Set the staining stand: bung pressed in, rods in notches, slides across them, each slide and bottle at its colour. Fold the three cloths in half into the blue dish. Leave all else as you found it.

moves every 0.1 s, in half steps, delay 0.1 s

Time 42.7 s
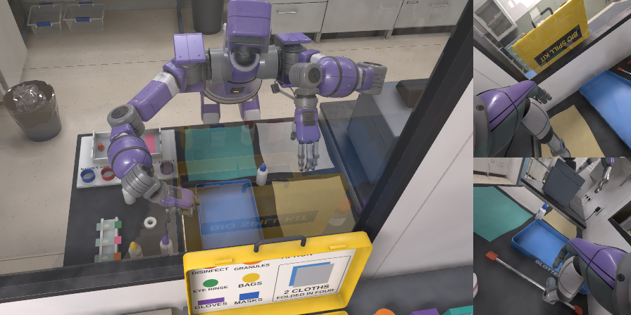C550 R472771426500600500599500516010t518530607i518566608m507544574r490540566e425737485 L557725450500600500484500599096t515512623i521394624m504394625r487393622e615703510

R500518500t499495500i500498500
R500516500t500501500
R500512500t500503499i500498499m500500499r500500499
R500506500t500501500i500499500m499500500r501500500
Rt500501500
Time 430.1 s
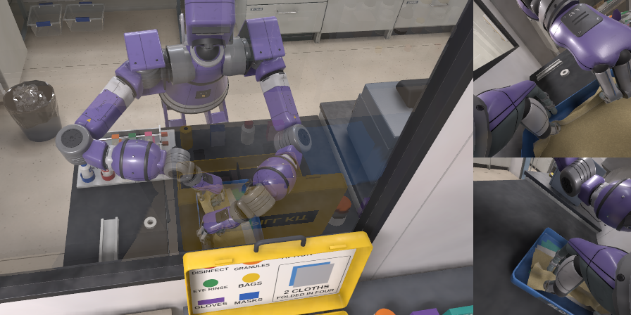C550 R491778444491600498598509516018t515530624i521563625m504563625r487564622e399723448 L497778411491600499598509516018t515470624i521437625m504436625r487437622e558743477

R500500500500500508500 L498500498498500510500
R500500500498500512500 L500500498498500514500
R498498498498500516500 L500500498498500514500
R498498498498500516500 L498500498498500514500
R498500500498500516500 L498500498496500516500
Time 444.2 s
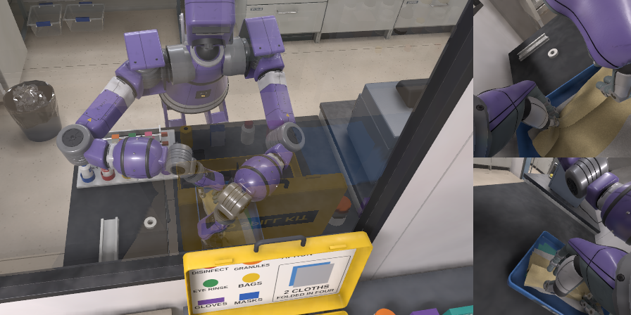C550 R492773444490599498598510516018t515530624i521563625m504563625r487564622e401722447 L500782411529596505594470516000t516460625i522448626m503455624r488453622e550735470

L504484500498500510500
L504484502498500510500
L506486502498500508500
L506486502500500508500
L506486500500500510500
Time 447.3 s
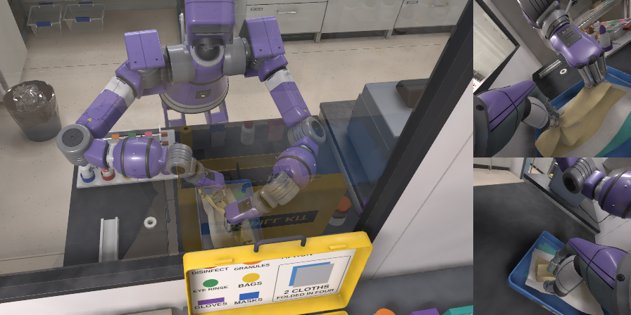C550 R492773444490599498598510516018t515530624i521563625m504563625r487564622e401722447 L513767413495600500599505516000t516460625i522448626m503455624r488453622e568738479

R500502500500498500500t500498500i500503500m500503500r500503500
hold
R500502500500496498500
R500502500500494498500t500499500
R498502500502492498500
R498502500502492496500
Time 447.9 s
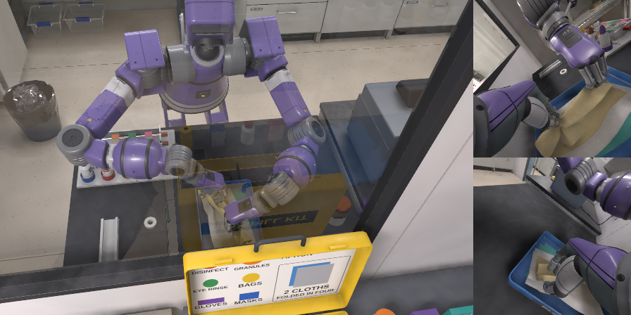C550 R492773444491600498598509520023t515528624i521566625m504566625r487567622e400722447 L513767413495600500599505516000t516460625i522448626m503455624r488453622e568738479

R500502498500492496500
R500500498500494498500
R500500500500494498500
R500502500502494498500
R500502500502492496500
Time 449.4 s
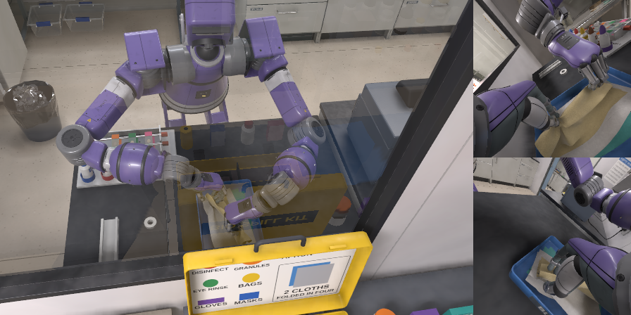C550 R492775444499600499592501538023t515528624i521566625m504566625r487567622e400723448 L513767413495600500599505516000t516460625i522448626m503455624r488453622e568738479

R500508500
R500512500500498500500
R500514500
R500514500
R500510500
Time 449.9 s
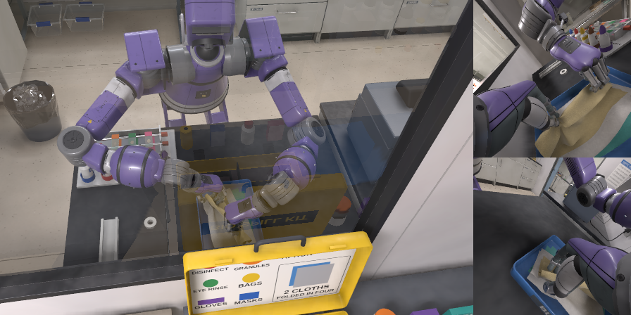C550 R492777444500600500591500541023t515528624i521566625m504566625r487567622e400724448 L513767413495600500599505516000t516460625i522448626m503455624r488453622e568738479

R500506500
hold
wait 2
Rt500504500i500495500m500495500r500494500
R502502500
Rt500504500i500495500m500495500r500494500
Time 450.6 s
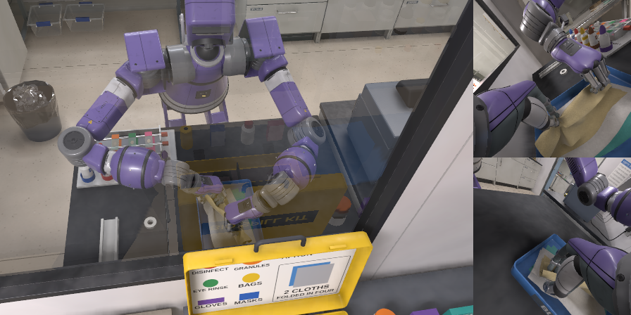C550 R492778444500600500591500541022t515528624i521565626m504565625r487566622e400725448 L513767413495600500599505516000t516460625i522448626m503455624r488453622e568738479

R502502502t500503500i500494500m500495500r500494500
R502500502t500503500m500495500r500494500
R502502502t500503500i500494500m500495500r500494500
Rt500504500i500494500m500495500r500494500
Ri500494500m500495500r500494500
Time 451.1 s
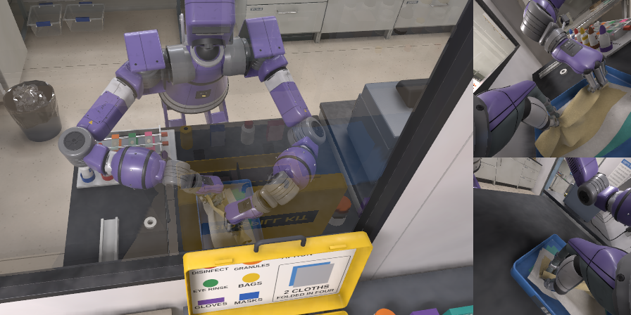C550 R493779444500600500591500540007t515534624i521556626m504556625r487555622e401725448 L513767413495600500599505516000t516460625i522448626m503455624r488453622e568738479

Rt500504500i500493499m500494500r500494499
Rt500504500i500494498m500494499r500495499
Rt500505500m500495499
Rt500506500
Rt501510497i499494498
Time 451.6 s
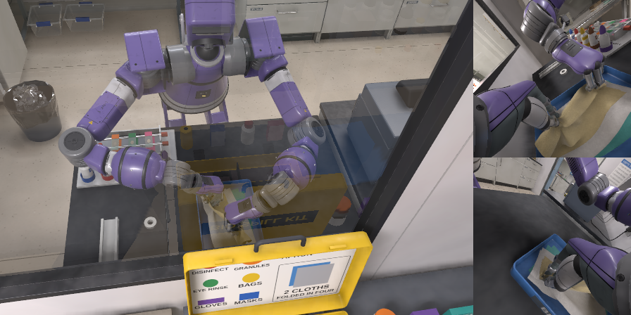C550 R493779444500600500591500540000t515536625i522550625m504549626r487547621e401725448 L513767413495600500599505516000t516460625i522448626m503455624r488453622e568738479

Rt502519493i498489496m501494497
Rt503525489i498485493m501492496
hold
hold
R502496500 L500498500
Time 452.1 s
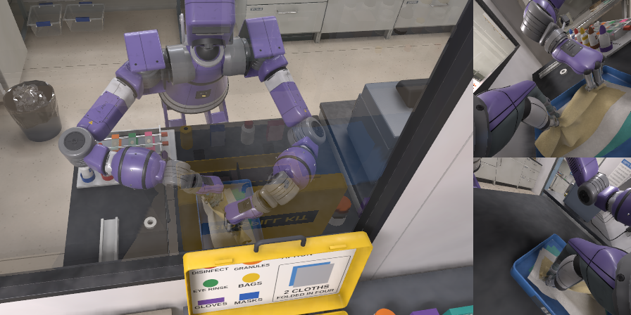C550 R493779444500600500591500541000t513538625i517550625m503547625r487547621e401725448 L513767413495600500599505516000t516460625i522448626m503455624r488453622e568738479

R502490502500502500500 L498494500
R504484502500504500500 L496488498500500498500
R504482504500504500500 L494486498
R506476504500506500500 L492484498500500496500
R506472504500508500500 L490482500500500496500
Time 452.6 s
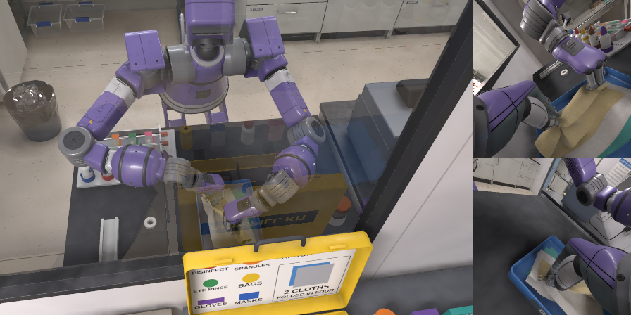C550 R493776444500600500592500539000t513538625i517551625m503547625r487547621e401724448 L512765413496600499599504516000t516460625i522448626m503455624r488453622e568737478

R506470504500508500500 L490478498500500496500
R506470506500506500500 L490480498502500496500
R508470504500508500500 L490482498
R508470504500508498500 L488482498500500498500
R508468506502508498500 L488480498
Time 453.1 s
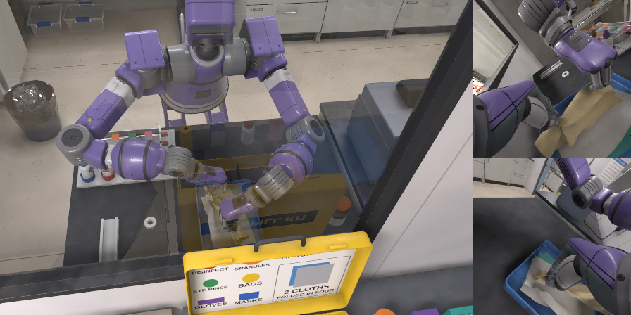C550 R495769446499600500595501532000t513538625i517551625m503547625r487547621e401721447 L510760412499600500599501516000t516460625i522448626m503455624r488453622e566733475

R506468504502508500500 L486480498
R504468504500506500500 L488482498
R504470504500506500500e500480496 L486482498
R502470504500506500500 L486482498
R502468502500508500500 L486482496
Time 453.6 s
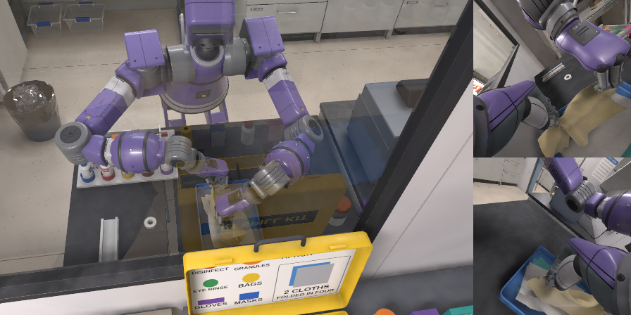C550 R496761447500600500597500526000t513538625i517550625m503547625r487547621e401718446 L507755412500600500599500516000t516460625i522448626m503455624r488453622e564731473

R500468502500506500500 L488482496
R500468502500506500500 L486480498
R500468502500506500500 L486482498
R500468502500506500500 L486484498
R500472502500506500500 L488484498
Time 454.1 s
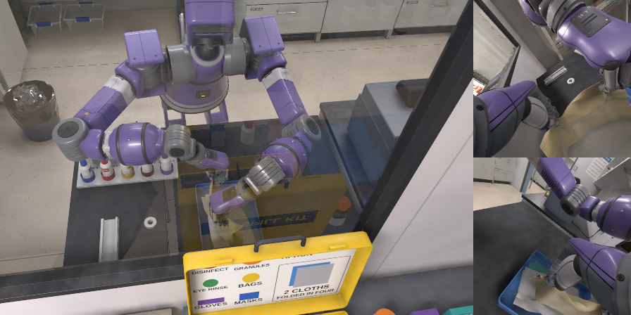C550 R497752447500600500598500520000t514538625i517550625m503547625r487547621e401714446 L503750411500600500599500516000t516460625i522448626m503455624r488453622e561728471

R500478502 L490486498
R500484502500504500500 L494490498
R500488502 L496494498
L498496500
hold
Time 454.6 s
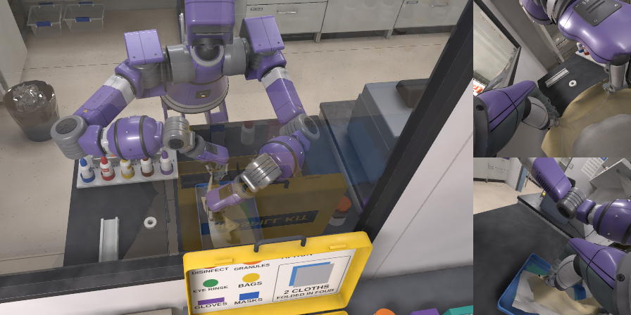C550 R497747448500600500599500516000t514538625i517550625m503547625r487547621e401712445 L501747410500600500599500516000t516460625i522448626m503455624r488453622e560726470

hold
hold
hold
hold
hold
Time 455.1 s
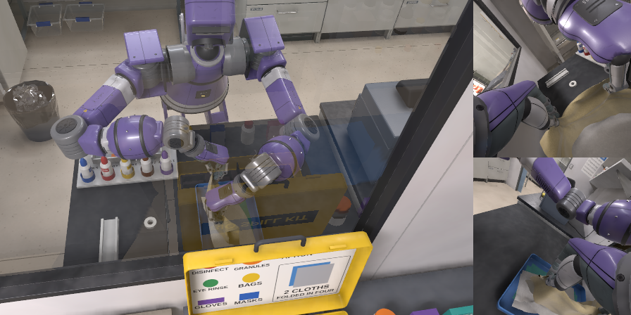C550 R497747448500600500599500516000t514538625i517550625m503547625r487547621e401711445 L501747411500600500599500516000t516460625i522448626m503455624r488453622e560726470

hold
hold
hold
hold
hold
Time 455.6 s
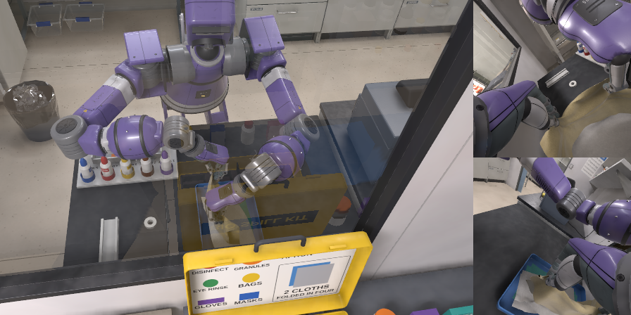C550 R497747448500600500599500516000t514538625i517551625m503547625r487547621e401711445 L501747411500600500599500516000t516460625i522448626m503455624r488453622e560726470

hold
hold
hold
hold
hold
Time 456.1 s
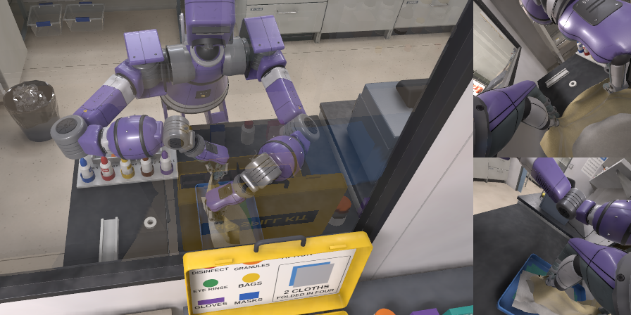C550 R497747448500600500599500516000t514538625i517551625m503547625r487547621e401711445 L501747411500600500599500516000t516460625i522448626m503455624r488453622e560726470

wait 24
R498500500 L498500500500502500500
L496500500
R496498498500498500500 L496498498500504500500
R496496498500496500500 L496496498500506500500
R494496498500494500500 L494496498500508500500
R492498498500494500500 L492496500500508500500
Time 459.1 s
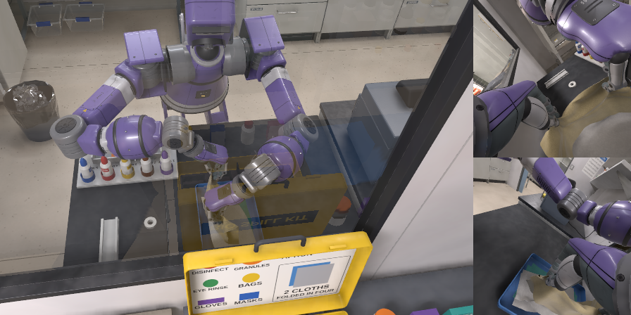C550 R496746448500600500598500518000t514538625i517551625m503547625r487547621e400711446 L500747410500600500599500513000t516460625i522448626m503455624r488453622e559725469

R492498498500494500500 L492496500500510498500
R492498498500494500500 L492496498500510498500
R492498498500494500500 L492496498500508500500
R492500498500494500500 L492498498500508500500
R494500498 L492498500500510500500
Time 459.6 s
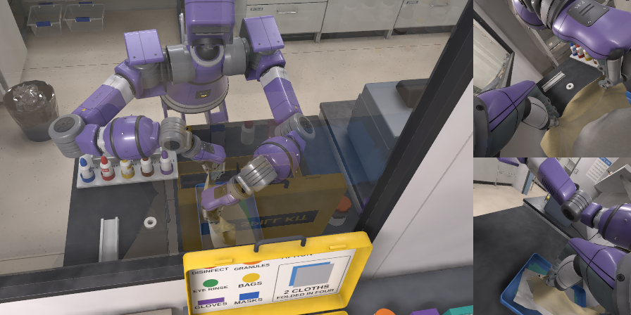C550 R494746447500600500597500523000t514538625i517551625m503547625r487547621e399711446 L498746410500600500600500505000t516460625i522448626m503455624r488453622e555723467

R494500500500496500500 L492500500500510500500
R492502500500494500500 L494502498500508500500
R494502498500494502500 L492502498500508500500
R494504498500494502500 L492502498500510500500
R494502500500494500500 L494504500500510500500
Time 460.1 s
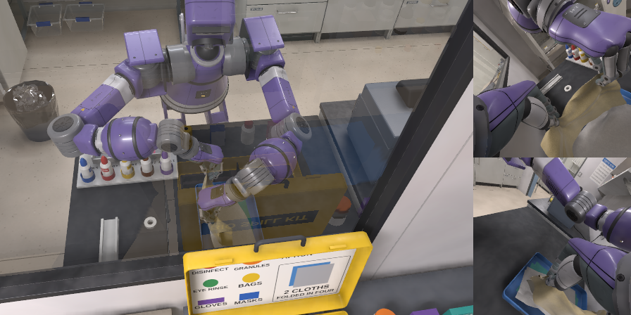C550 R492746447500600500596500528000t514538625i517551625m503547625r487547621e398712447 L496746410500600500600500497000t516460625i522448626m503455624r488453622e552722466

R494504500500494500500 L494504500500510500500
R494502498500494500500 L492504500500510500500
R496504498500494500500 L494502500500508500500
R496502500 L496502500500506500500
R498502502500498500500 L496502498500504500500
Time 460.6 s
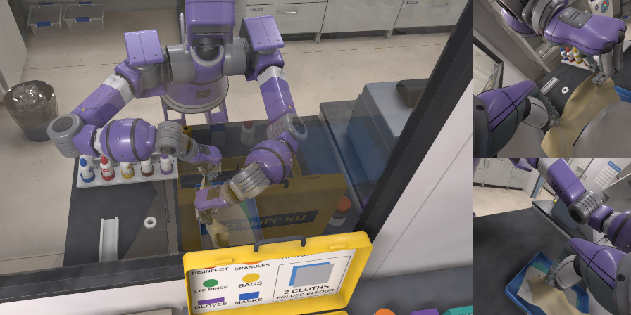C550 R491747446500600500594500533000t514538625i517551625m503547625r487547621e398712447 L494747410500600500599500489000t516460625i522448626m503455624r488453622e549721465

R498500500500498500500 L496502498500504500500
R498502500
hold
R500500500
hold
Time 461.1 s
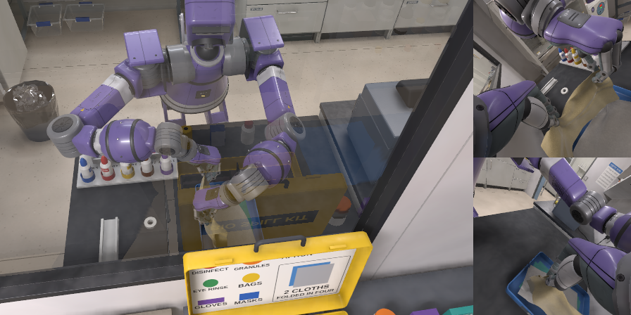C550 R490747447500600500594500534000t514538625i517551625m503547625r487547621e397713448 L494747409500600500599500486000t516460625i522448626m503455624r488453622e548720465

hold
hold
hold
hold
hold
R500502500 L502502500500498500500
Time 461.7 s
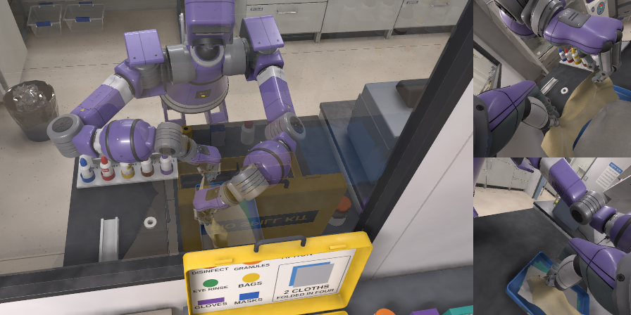C550 R490747447500600500594500534000t514538625i517551625m503547625r487547621e397713447 L494747409500600500599500486000t516460625i522448626m503455624r488453622e548720465

R500506500 L502504500
R502510500 L502508502500496500500
R502512500 L500510502500496500500
R502514502e500500500 L502512500500494500500
R504516502 L504512500500492500500
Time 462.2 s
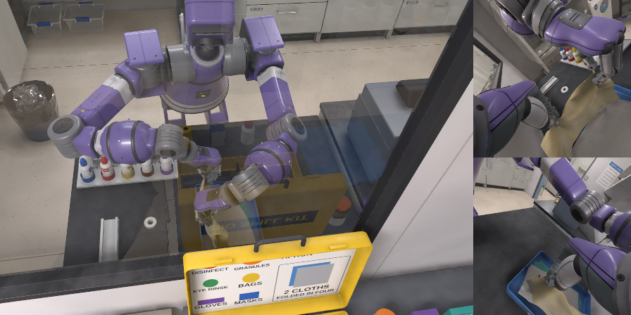C550 R490749447500600500594500534000t514538625i517551625m503547625r487547621e397713448 L494749410500600500599500489000t516460625i522448626m503455624r488453622e549722465

R506514500500502498500 L506514502500492500500
R508514500 L506514502500492500500
R510514502502502498500 L508514500500494498500
R512512502502502498500 L510512500500494498500e514502504
R512512502500502496500 L512510502500494498500
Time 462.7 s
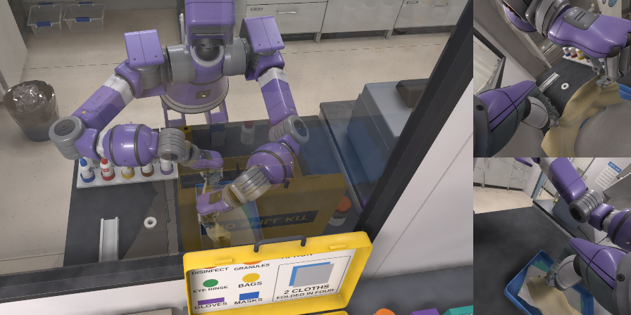C550 R492753447501600501594499533000t514538625i517551625m503547625r487547621e398715447 L496752410501600500600499496000t516460625i522448626m503455624r488453622e551725467

R514512502500502496500 L514510502500494496500
R514510502500504496500 L514512502500494496500
R514510502 L516510502502492496500
R512508502500502498500 L514508502
R510508502 L510508502500496498500
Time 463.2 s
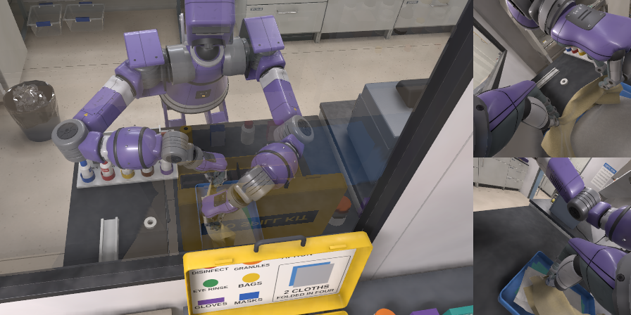C550 R496756448504600501595496531000t514538625i517550625m503547625r487547621e399717447 L499755410504600501600496502000t516460625i522448626m503455624r488453622e555726468

R508506500500500498500 L508506502500496498500
R506504500500500498500 L506504502
hold
L502500500500500498500
hold
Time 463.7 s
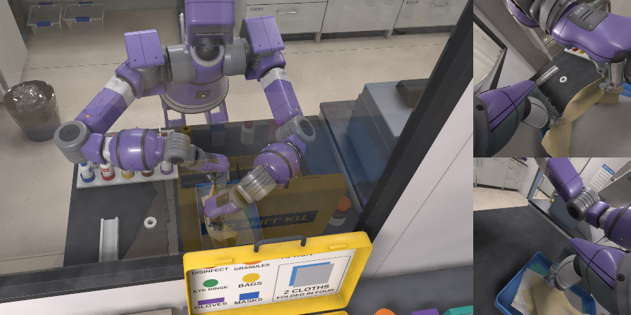C550 R498757448505600501595495530000t514538625i517550625m503547625r487547621e401718446 L501756411505600501600495504000t516460625i522448626m503455624r488453622e557727469

hold
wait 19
R500500500500502500500 L498498500500500502500
R500500500500502502500 L496494500500500504500
R500500500500502504500 L494490500498500506500
R500498500500502506500 L492486500498502506500
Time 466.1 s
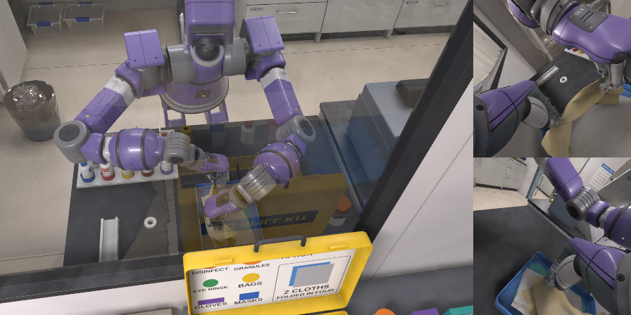C550 R498757448504600501596495529000t514538625i517550625m503547625r487547621e401718446 L501755411504600501600496504000t516460625i522448626m503455624r488453622e557727469

R500498500498504506500 L490484500500502508500
R500498500498504508500 L486480500500502508500
R498498500498504508500 L484482498498502508500
R496500500498504508500 L482486498498502508500
R496500500498506508500 L480492498498502508500
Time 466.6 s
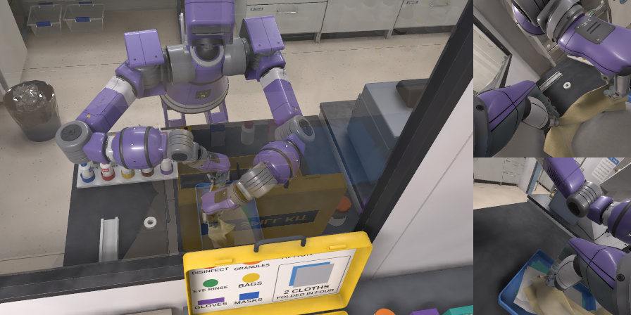C550 R497756448498600500596502526000t514538625i517551625m503547625r487547621e402716445 L498751410498600500600502502000t516460625i522448626m503455624r488453622e556726468

R494500498498506508500 L476496498498500508500
R494498498498506506500 L474496498500500508500
R494500498498506506500 L474498498500502506500
R492500498500508506500 L476498498498502506500
R492500500500508506500 L476500498498500506500
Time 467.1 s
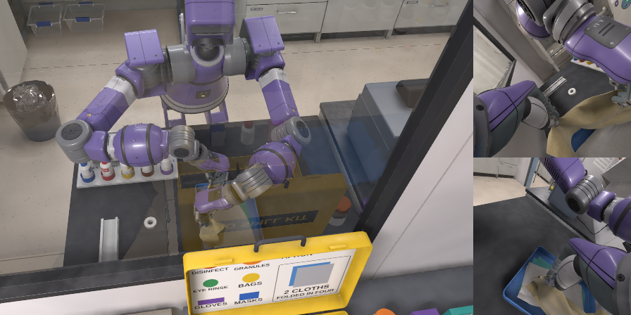C550 R496756447492600498597508521000t514538625i517551625m503547625r487547621e403715444 L491750410491600499600509501000t516460625i522448626m503455624r488453622e553727468

R494500500498506506500 L478500498498500506500
R496500500498504506500 L482500498500502506500
R496500498 L486500498
R496500498500502502500 L490500500500500502500
R498500500500502502500
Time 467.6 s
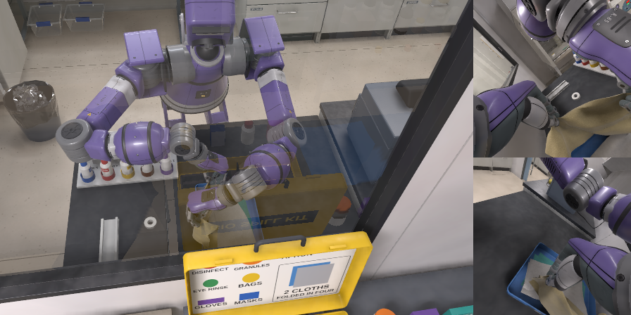C550 R494756447487599498598513516000t514538625i517551625m503547625r487547621e404714444 L486750409486599498599514500000t516460625i522448626m503455624r488453622e550728467

L498500500
hold
hold
hold
hold
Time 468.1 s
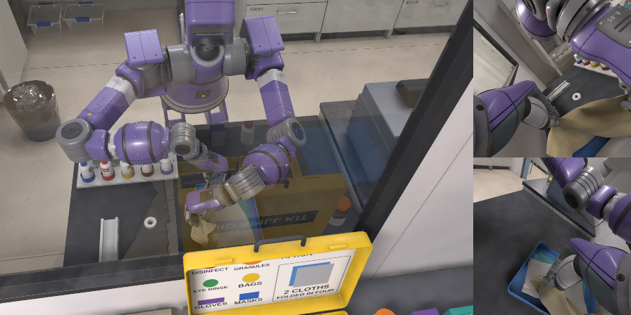C550 R494756447486599498598514516000t514538625i517551625m503547625r487547621e404713444 L485750409486599498599514500000t516460625i522448626m503455624r488453622e550728467

hold
hold
hold
hold
L500502500
R500502500 L500506500
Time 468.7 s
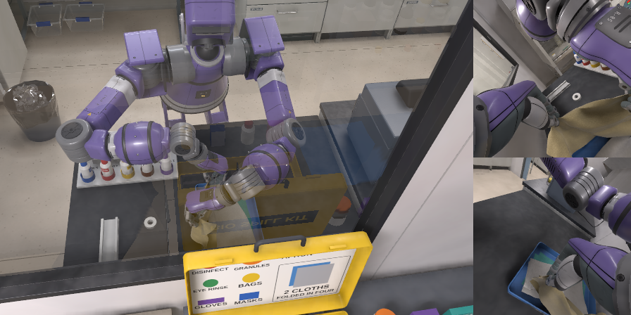C550 R494756447486599498598514516000t514538625i517551625m503547625r487547621e404713444 L485750409486599498599514500000t516460625i522448626m503455624r488453622e550728467

R500506500 L500510500
R500508500 L502514500
R500508500 L502516502
R500508500 L502518502
R498510500500500498500e498496502 L502516506498502500500
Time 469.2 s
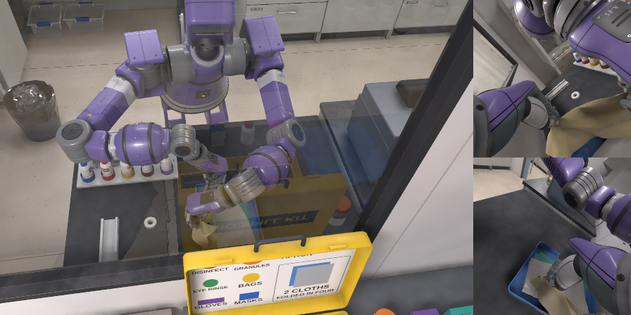C550 R494758447486599498598514516000t514538625i517551625m503547625r487547621e404714444 L485753409486599498599514500000t516460625i522448626m503455624r488453622e550730468

R498508502e490500504 L502514508498504498500
R498506504500500496500e490502506 L502510514500506498500
R498506506500500496500 L504506516500506496500
R498504504500500496500 L506504518500506496500
R500504504500500496500 L508504516500506496500
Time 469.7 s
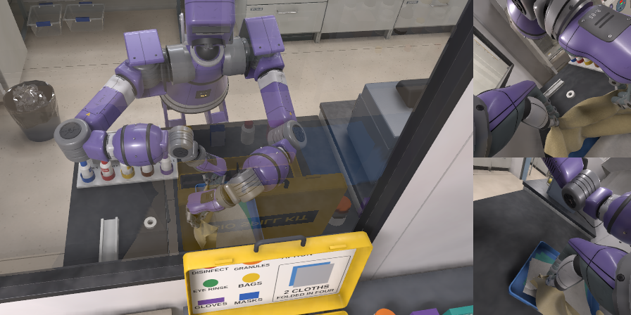C550 R493760448489599498598511516000t514538625i517551625m503547625r487547621e402714445 L486756412488599498599512496000t516460625i522448626m503455624r488453622e551732469

R500504504500500496500 L510502514502506496500
R500504502502500496500 L514502512502504496500
R500502502502500496500 L516502508500502496500
R500500502500500496500 L518502506500500494500
R500500502500500496500 L518502504
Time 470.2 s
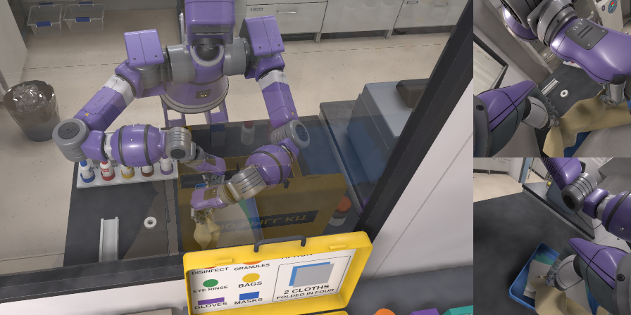C550 R493760449493600499598507516000t514538625i517551625m503547625r487547621e400715446 L490756416492600498599508493000t516460625i522448626m503455624r488453622e554733470

R500502500 L514500504502500496500
R500502500500500498500 L510500502
R500502500500500498500 L508500502500500498500
hold
L502500500
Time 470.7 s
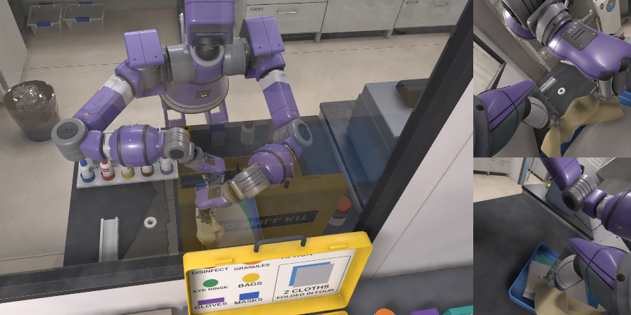C550 R493761449495600499599505516000t514538625i517551625m503547625r487547621e399716447 L493756416494600499600505493000t516460625i522448626m503455624r488453622e556732471

hold
hold
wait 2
R502500500500500498500 L502500500
R504500500 L506500500500498498500
R504502500500500498500 L512502498500498496500
